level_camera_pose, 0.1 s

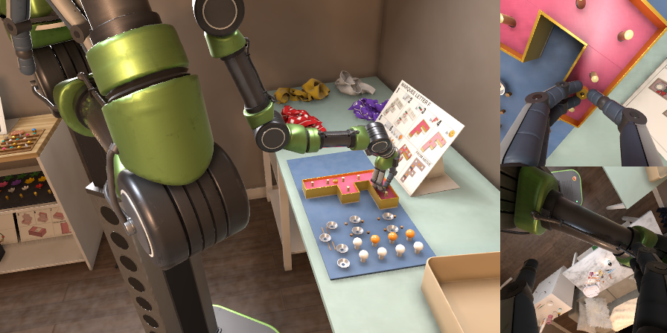R -220 137 430, 0 100 0, 89 0 -45, 126, tips 0 -75 146, 12 74 147, -12 74 147. L 389 875 1108, -1 100 -2, 82 2 57, 6, tips 0 13 145, 12 -10 146, -12 -11 146. Base. Camera 1736, -5 56 83, 100 9 0
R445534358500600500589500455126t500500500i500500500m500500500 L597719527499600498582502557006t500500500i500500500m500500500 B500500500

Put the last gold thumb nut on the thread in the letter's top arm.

R445534357 L597719527499600498582502557000t500493497i500507497m500504499
